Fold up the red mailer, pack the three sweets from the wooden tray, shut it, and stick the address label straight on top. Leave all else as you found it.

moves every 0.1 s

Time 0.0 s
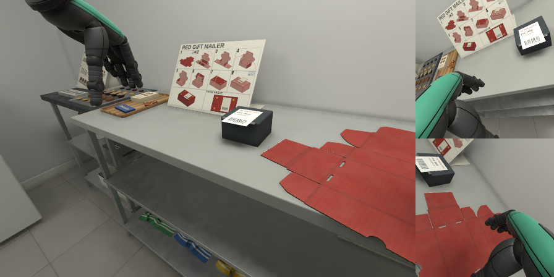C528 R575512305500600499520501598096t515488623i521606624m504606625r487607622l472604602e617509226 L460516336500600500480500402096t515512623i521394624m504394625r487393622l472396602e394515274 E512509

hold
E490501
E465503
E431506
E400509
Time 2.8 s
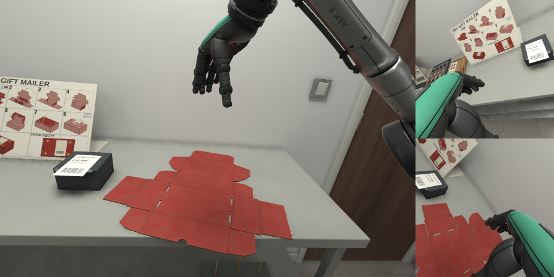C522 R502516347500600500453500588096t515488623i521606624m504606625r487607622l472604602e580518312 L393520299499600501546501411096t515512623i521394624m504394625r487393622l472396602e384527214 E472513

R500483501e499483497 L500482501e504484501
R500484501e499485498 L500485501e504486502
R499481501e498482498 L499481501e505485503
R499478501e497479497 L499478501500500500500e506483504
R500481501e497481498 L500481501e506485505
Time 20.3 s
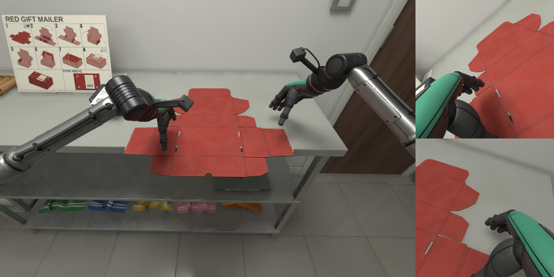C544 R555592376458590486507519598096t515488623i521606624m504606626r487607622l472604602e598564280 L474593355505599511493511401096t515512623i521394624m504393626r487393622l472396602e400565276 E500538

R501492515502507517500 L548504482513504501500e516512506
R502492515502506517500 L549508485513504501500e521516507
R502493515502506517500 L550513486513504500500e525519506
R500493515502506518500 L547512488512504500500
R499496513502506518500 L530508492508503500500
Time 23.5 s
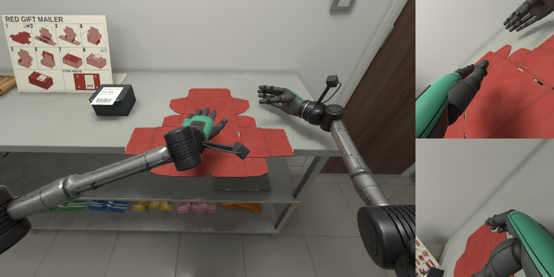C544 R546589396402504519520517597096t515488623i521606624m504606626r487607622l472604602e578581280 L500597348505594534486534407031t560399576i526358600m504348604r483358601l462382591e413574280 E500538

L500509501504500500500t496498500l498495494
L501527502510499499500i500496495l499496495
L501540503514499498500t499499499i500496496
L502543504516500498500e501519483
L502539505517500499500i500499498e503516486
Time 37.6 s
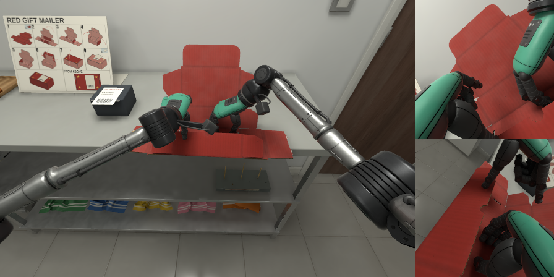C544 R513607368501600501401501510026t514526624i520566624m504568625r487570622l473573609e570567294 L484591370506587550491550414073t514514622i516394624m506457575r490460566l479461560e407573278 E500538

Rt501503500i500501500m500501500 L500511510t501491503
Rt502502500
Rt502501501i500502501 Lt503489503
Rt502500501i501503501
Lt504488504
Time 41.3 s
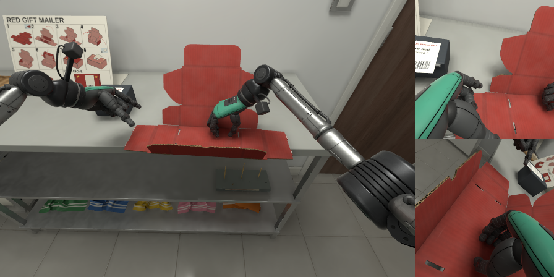C544 R513607368501600501401501510028t514525624i521567625m504570625r487570622l473573609e570567294 L448582363571570496514480403071t515512623i516394624m506457575r490460566l479461560e388564263 E500538

L504514517498509515500
L504515516498508515500
L504514516498508515500
L504515516498509515500
L504516516498508514500
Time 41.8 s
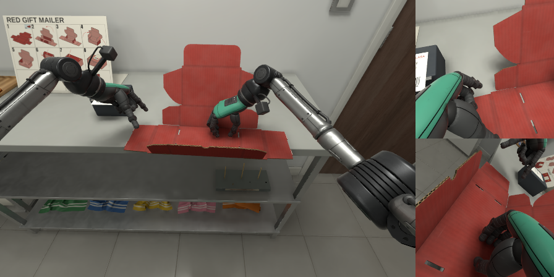C544 R513607368501600501401501510028t514525624i521567625m504570625r487570622l473573609e570567294 L449590369549585483504479402071t515512623i516394624m506457575r490460566l479461560e397562276 E500538

L505518514498507512500
L505522510499504507500
L504526506500502504500
L502525504
L502519503
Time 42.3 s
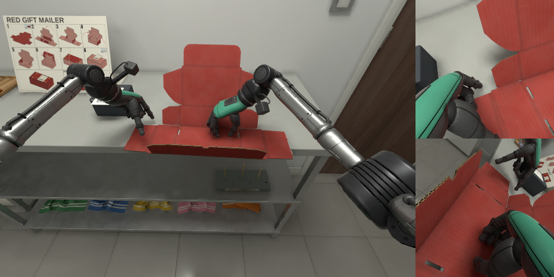C544 R513607368501600501401501510028t514525624i521567625m504570625r487570622l473573609e570567293 L451600373537591479499477403071t515512623i516394624m506457575r490460566l479461560e403563281 E500538

L501515502
L500512502
L499508498
L499504493
L499503490
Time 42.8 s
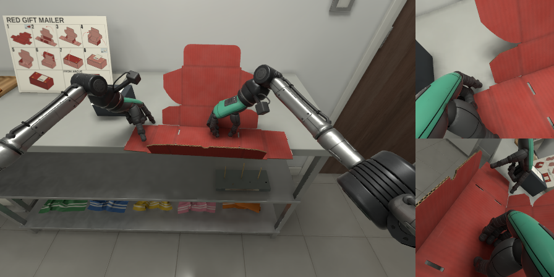C544 R513607368501600501401501510028t514525624i521567625m504570625r487570622l473573609e570567293 L451605371537591479500478402072t515512623i516393623m506457575r490460566l479461560e402565279 E500538

L500503490
L499503490i499502501e490498492
L500502490
L502499496
L504496502i499506502
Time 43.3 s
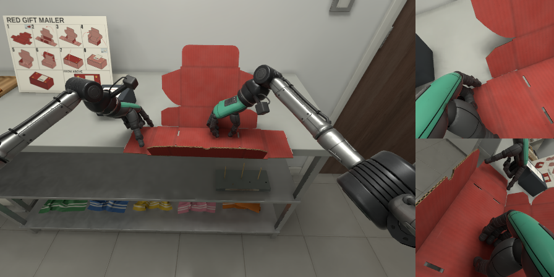C544 R513607368501600501401501510028t514525624i521567625m504570625r487570622l473573609e570567294 L451604366537591480500478402074t515512623i515390622m506457575r490460566l479461560e398565275 E500538

L506493506i499507503
L505492506
L503495505i501500500
Li501497499
hold
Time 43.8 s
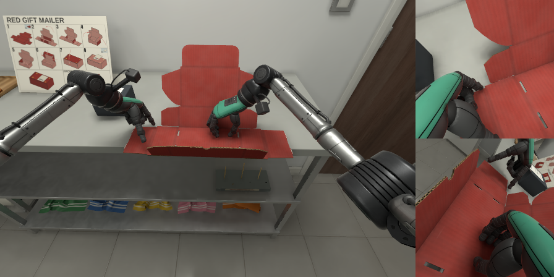C544 R513607368501600501401501510028t514525624i521567625m504570625r487570622l473573609e570567294 L453601367537591479500478403069t515512623i515398625m506457575r490460566l479461560e399564277 E500538

hold
hold
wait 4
L499499507497497493500
L499497512495494487500
L498496514494493484500
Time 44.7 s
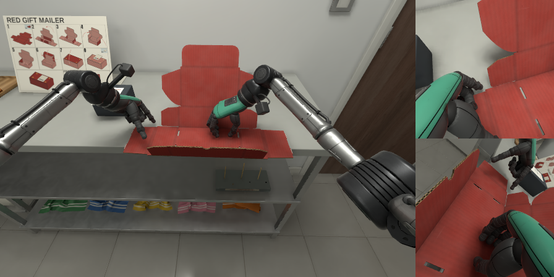C544 R513607368501600501401501510028t514525624i521567625m504570625r487570622l473573609e570567294 L453600370548585478502473404070t515512623i515397625m506457575r490460566l479461560e400564278 E500538

L498496514494493484500
L498496514494492483500
L498496514494492484500
L498497514494493484500
L498497514495493484500
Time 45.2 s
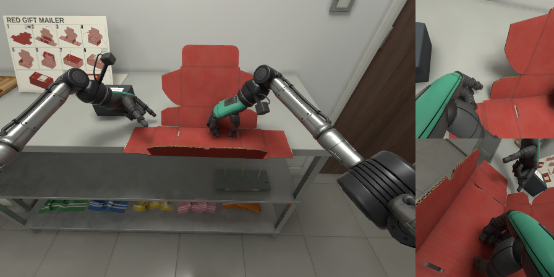C544 R513607368501600501401501510028t514525624i521567625m504570625r487570622l473573609e570567294 L453596376574564478505462408070t515512623i515397625m506457575r490460566l479461560e404566280 E500538

L503498512495493486500
L510500509496495489500
L522504504497497493500
L529506497
L523501488
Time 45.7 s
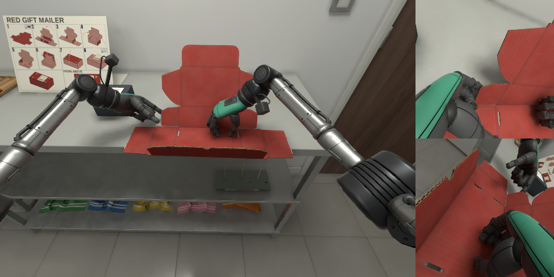C544 R513607368501600501401501510028t514525624i521567625m504570625r487570622l473573609e570567293 L462596376583552480505457410070t515512623i515397625m506457575r490460566l479461560e408569281 E500538

L512494481
L508491477i500497499
L511492475e481502482
L518497477i500498499
L524502481
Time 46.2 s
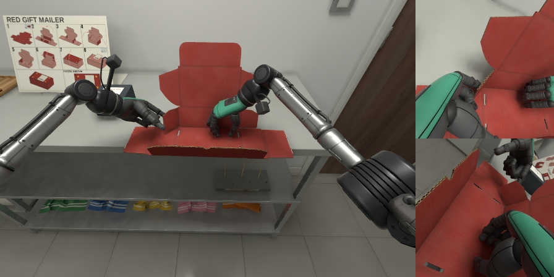C544 R513607368501600501401501510028t514525624i521567625m504570625r487570622l473573609e570567294 L469592364583552481506458410072t515512623i515393623m506457575r490460566l479461560e400571273 E500538

L528505489
L530507497
L529509506
L526510512
L519511516
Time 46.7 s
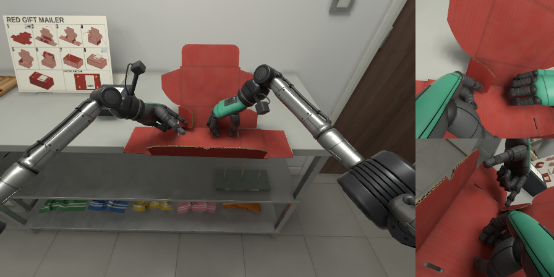C544 R513607368501600501401501510028t514525624i521567625m504570625r487570622l473573609e570567294 L483595364583552480505457410070t515512623i515397625m506457575r490460566l479461560e405574275 E500538

L514512517
L507508512i501495498
Li501494498
L500502503
L497500501500499500500i500494498
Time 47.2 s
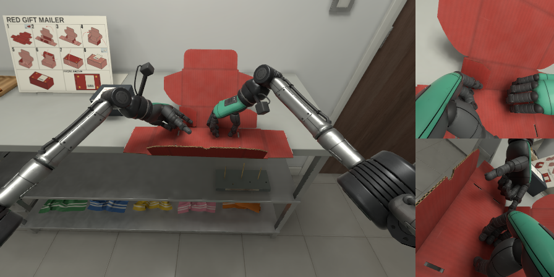C544 R513607368501600501401501510028t514525624i521567625m504570625r487570622l473573609e570567294 L485597367583552480505458410071t515512623i516395624m506457575r490460566l479461560e410574278 E500538

L480492495504494502500i500495498
L462483487508489503500i500496498
L453480481510487504500
L455482479510487504500i499502501
L461491475511487505500i499503502
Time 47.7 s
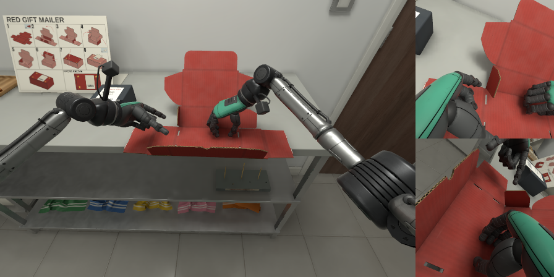C544 R513607368501600501401501510029t514525624i521567625m504570625r487570622l473573609e570567294 L465589359581558506526473407073t515512623i515391623m506457575r490460566l479461560e393572263 E500538

L468503472511488506500
L477514473511489507500i500502501
L484521479511491507500
L492526493510492506500
L498526508508494505500
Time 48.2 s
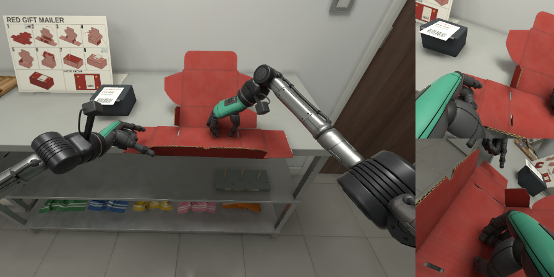C544 R513607368501600501401501510028t514525624i521567625m504570625r487570622l473573609e570567294 L455597350570564532545495411071t515512623i515394624m506457575r490460566l479461560e382568244 E500538

L499517521505496503500
L498506528502498502500e511510515
L502498531e512507522
L508496531e516509525
L518500528500499500500e521513525
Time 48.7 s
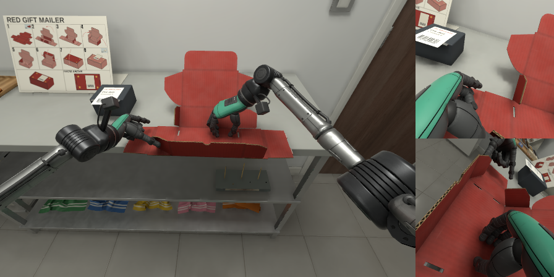C544 R513607368501600501401501510028t514525624i521567625m504570625r487570622l473573609e570567294 L457598363568564535546500411073t513513623i515394624m506457575r490460566l479461560e389575251 E500538

L525503523
L529507514
L531508505t503498501
L530509496
L526508489
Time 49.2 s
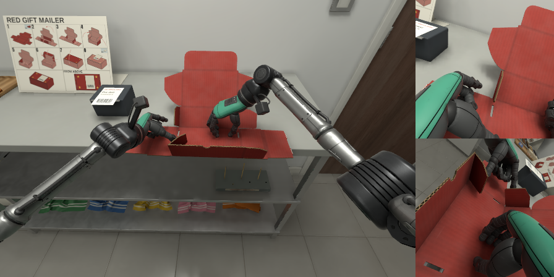C544 R513607368501600501401501510028t514525624i521567625m504570625r487570622l473573609e570567293 L472601366568564536547500412070t516511624i515394624m506457575r490460566l479461560e400583259 E500538

L519509485
L513510485t501502499
L507507491
L503504498t499503499
hold
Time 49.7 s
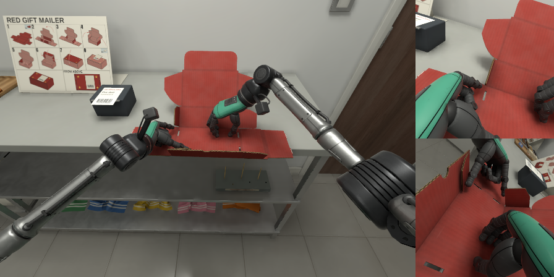C544 R513607368501600501401501510028t514525624i521567625m504570625r487570622l473573609e570567294 L477603360568564536547500412070t517511624i515394624m506457575r490460566l479461560e402587256 E500538

L497501503t499503499
L482495508t498503499
L465489512e478481499
L460488504500500499500t497502499e471477490
L464492488501500498500t499500500
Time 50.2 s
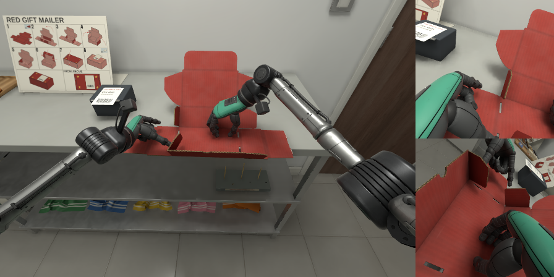C544 R513607368501600501401501510028t515525624i521567625m504570625r487570622l473573609e570567293 L464599361568563537548500412074t514514622i515394624m506457575r490460566l479461560e395580254 E500538

L470495471501500497500
L476498464501500497500t501498501
L487499475501501498500
L496501492500501499500
hold
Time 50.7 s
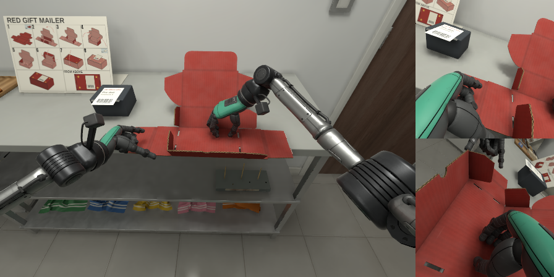C544 R513607368501600501401501510028t514525624i521567625m504570625r487570622l473573609e570567294 L455598349570560538547500412072t515512623i515394624m506457575r490460566l479461560e384572240 E500538

hold
hold
R502502500t500496501i500505501m500503501r500503501l500502500 L500501511496497506500
R504489499498502501500t500485502i500514502m500514501r500514502l500510500 L500501520491494512500
R507479499497506502500t501475502i500527502m500522502r500526501l499524497 L502499524489493515500
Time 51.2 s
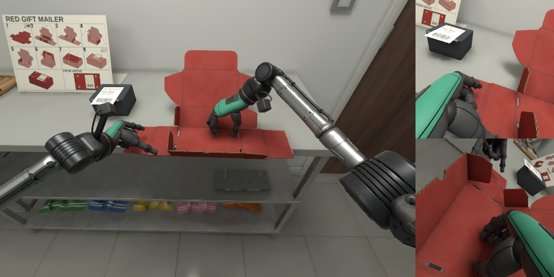C544 R514604366501600499401501512048t514515626i521578627m504579626r487580623l473580610e571566292 L455598354562570536552498415072t515512623i515394624m506457575r490460566l479461560e386574244 E500538

R512474498495511503500t501473499i500527499m500525499r501521500l499524495 L502499522489493515500
R515476496493515503500m500518499r500516498l500515495 L502498520489493515500
R517479495491516502500 L502499520489493515500
R518481496491517502500 L502501521489493514500
R518481497491517502500 L501504520490494513500
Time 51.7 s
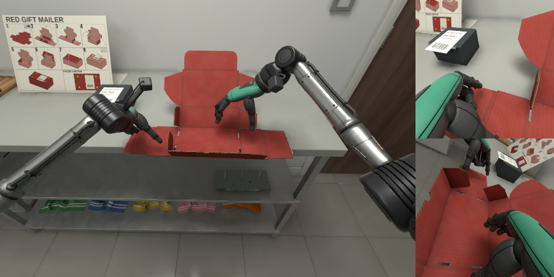C544 R522593365495599487408500539093t515493624i521600625m504601626r487601622l472601604e578566291 L455599365538589525562496422072t515512623i515394624m506457575r490460566l479461560e399576265 E500538

R518483498491517503500 L501510514494496510500e516496522
R518486498491517504500 L501517507497498505500
R518491500492517505500 L499519502499499502500
R519495503492516507500 L499517500
R520498505492516508500e513501493 L500516499
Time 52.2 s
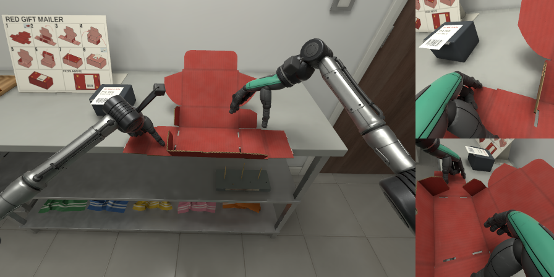C544 R531587365480595476424500565093t515493624i521601625m504601626r487601622l472601604e584566288 L455607367530593522565497424072t515512623i515394624m506457575r490460566l479461560e404577271 E500538

R521499506493516508500 L501514500
R520500505493516508500 L500513499
R519500506492516509500
R520501507492515509500 Lt499500500i499501500
R520501507492515508500 Lt498500500
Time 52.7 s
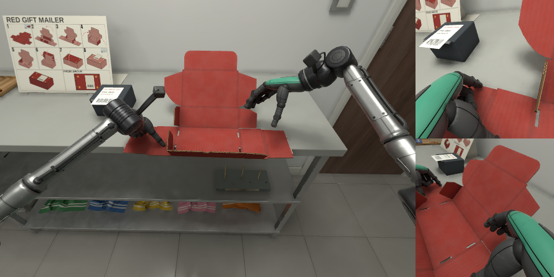C544 R540586368458587472445500584093t515493624i521601625m504601626r487601622l472601604e590568284 L455607368530592524565499424073t517513623i516394623m506457575r490460566l479461560e404577270 E500538

R520501506492516508500
R519500506493516508500 Lt497499500i498502500
R519500506493516508500 Li498502501
R518500506493516508500
R515504507492516509500
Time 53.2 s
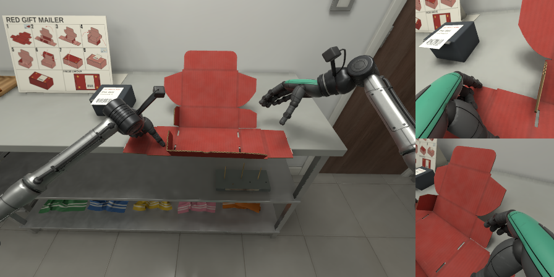C544 R549585370439576477472506596093t515493624i521601625m504601626r487601622l472601604e595570279 L455607368530592524565499424073t516513623i516394623m506457575r490460566l479461560e404577270 E500538

R511509509493516509500 Lt497498500
R506515510493516509500
R503518511493516510500 Li498503500
R501520512493515510500 Lt496498501
R501520513494515509500 Lt496497501
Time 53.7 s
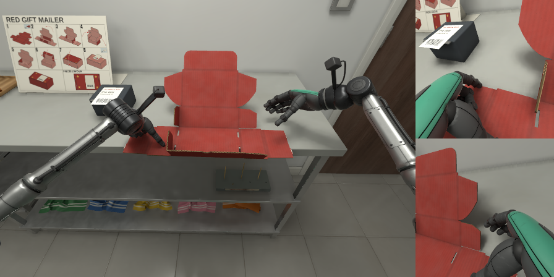C544 R552593375422561488497516599093t515493624i521601625m504601626r487601622l472601604e595576275 L455607368530592524565498424073t516514622i515394623m506457575r490460566l479461560e404577270 E500538

R500519513495515509500
R497518511496514508500 Li498504501
R487517506502508506500 Li498506502
R478514501509502502500 Lt496496500i499508502
R470511498511498500500 Li499510503
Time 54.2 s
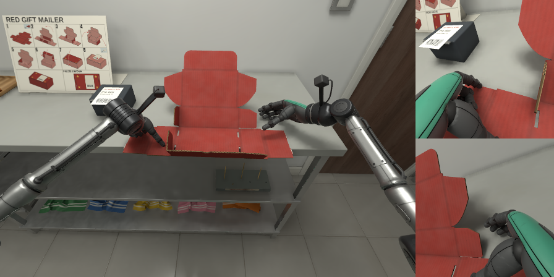C544 R545601378415553502510512599093t515493624i521601625m504601626r487601622l472601604e591582271 L455607368530592524565499424073t516514622i515394623m506457575r490460566l479461560e404577270 E500538

R468509497511497499500 Li499511503
R467507498510497499500 Lt494495501i499513503
R468506498508497499500 Lt494494501i499514504
R470504498508497500500 L501513499
R473504496508498500500
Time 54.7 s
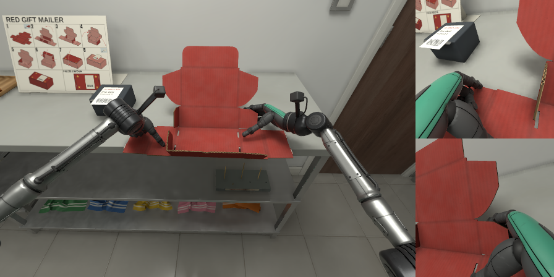C544 R529603377416553506505496600093t515493624i521601625m504601626r487601622l472601604e585588268 L455607368530592525565499424073t515514622i515396624m506457575r490460566l479461560e404577271 E500538

R481503493508499500500i500500501 Lt495493501
R488502489509499499500
R494501487510500499500e505508482
R496501487510500500500
R496501489511500500500i499498500 Lt495494500i499514503
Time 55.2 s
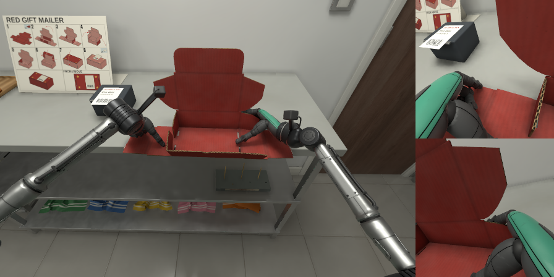C544 R525603370416552515504478598094t515493624i521602626m504601626r487601622l472601604e585593260 L455607368530592524565499424072t515513622i515395624m506457575r490460566l479461560e404577271 E500538

R496503492513501500500
R497506498515502499500
R497508502517503499500 Lt499495501
R497512505519503499500t497500500 Lt498495501
R496515506518504498500t492500500 L501511499t500495501
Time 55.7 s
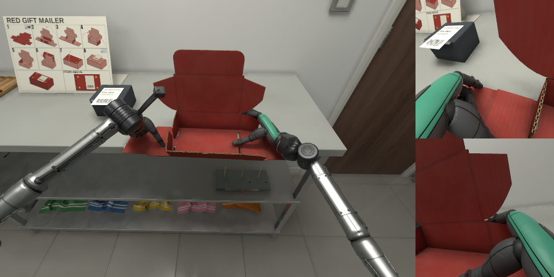C544 R524604371417545532507451587093t529493624i520601625m504601626r487601622l472601604e580598254 L454607369530592524565499424072t515513622i516396624m506457575r490460566l479461560e404577271 E500538

R496514505512503498500t489499500 L501500499t498494501i498513503
Ri501499501 L501487499t500495501
R497512502t480495500 L501479496500501497500t499499501i498512502
Rt476495499i500497501 L500478492502502495500t501503501i499497500
Rt473495498i499495501 L499488484505504492500t501504500i501488497
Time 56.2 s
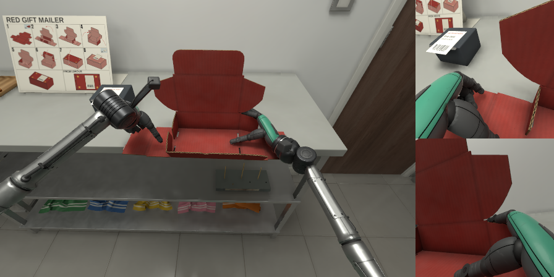C544 R524604371418543536508446584092t534495624i522603625m504601626r487601622l472601604e575600253 L455599365534591525563497423065t514511623i514404626m506457575r490460566l479461560e402576270 E500538

Rt477499500i499497501r500496500l500497501 L498496478508505488500t498502500i501488498
Rt480504502i499497501m500499500 L497502474509505486500t500501500i501493498e469497459
Rt482505502 L497503474510506486500
Rt482502501i499496501 L498503474510506486500
L499504474510506486500
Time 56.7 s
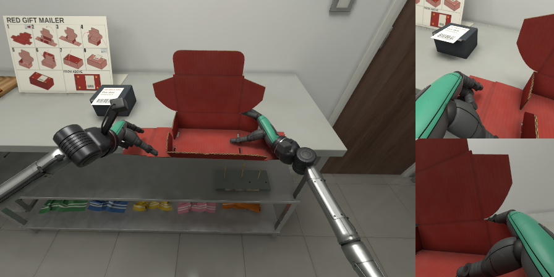C544 R524605371418544536508446584086t533501626i522603625m504601626r487597622l472598605e575600253 L455599351557574535555498416069t515512623i515399625m506457575r490460566l479461560e388574250 E500538

L499504474510506486500
Rt483495500i499499501m500501500 L498505474509506486500
Rt483494500 L496508471508504487500
Rt483493500i499498501 L494512468507502488500
Rt483496500i499496502 L493519469506500490500
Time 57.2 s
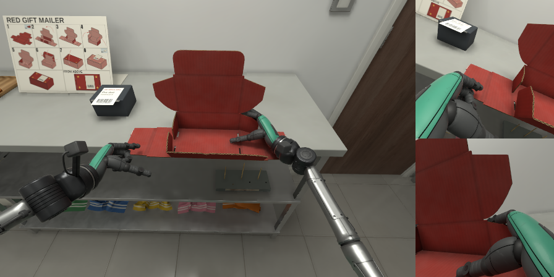C544 R524605371418544537508445583087t533500626i522604625m504601626r487597622l472598605e575600253 L453602335574553541549500413069t515512623i515399625m506457575r490460566l479461560e380567229 E500538

Rt483501501i499494502m500499500 L493526474504497492500
Rt483504501i499492502m500497500 L497533486503495495500
Rt483505501 L502535497501495497500
Ri500495501l500500501 L504525502500496499500
Rt483498500m500499500r500498500l500499501 L502510502500498500500
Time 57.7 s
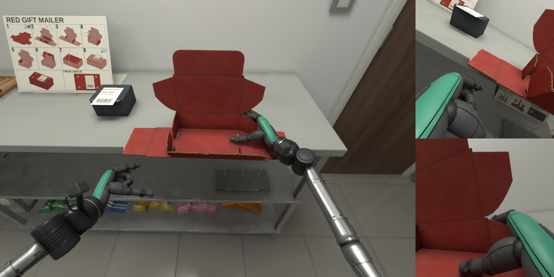C544 R523606371418544536508446584074t532509627i521597626m504599626r487597622l472598605e575601252 L453615329574547548555500416069t515512623i515399625m506457575r490460566l479461560e390579213 E500538

Rt483493499i500499500l500498501
Rt483491499i500501500
Rt483490499i500502500m500501500
Rt483489499 L500501502
Rt483489499
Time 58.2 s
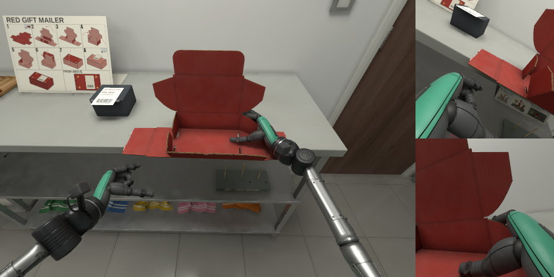C544 R523606371418543537508446583077t532507626i521600626m504599626r487596622l473596606e574601252 L453615330574547548555500416069t515512623i515399625m506457575r490460566l479461560e390580213 E500538

Rt483488499i500500499
hold
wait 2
Rt483488498
hold
hold
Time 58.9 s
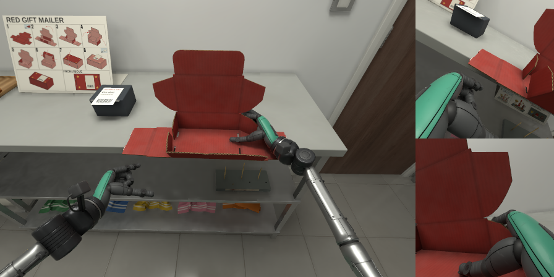C544 R523605371418543537509446584077t532506626i521598627m504599626r487596622l472596606e574601252 L453615330574547548555500416069t515512623i515399625m506457575r490460566l479461560e390580213 E500538

Rm500501500
hold
hold
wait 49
R499509501 L499500509t500495501i500501500
R499510501500500498500 L499500517t500491501i500504500e495500518
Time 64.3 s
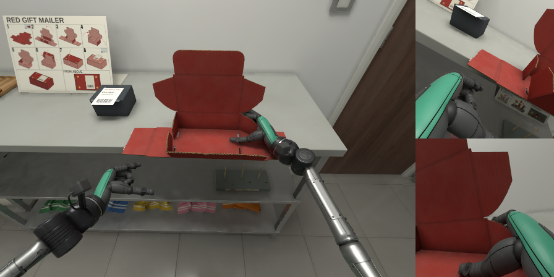C544 R523606372418543537509446584078t532506626i521598627m504600626r487596622l472596606e574601253 L452615332574547548555500416064t515509624i515402626m506457575r490460566l479461560e390580214 E500538

R498511501499500498500 L499500521e495500522
R498511501498500498500 L499500521t500494500i500499499e497500520
R498512501 L498496518t500495500e497498517
R498512501499500498500 L498491514t500497500i500496498e495495514
L499484509500501501500t500498500i500493498e492491511
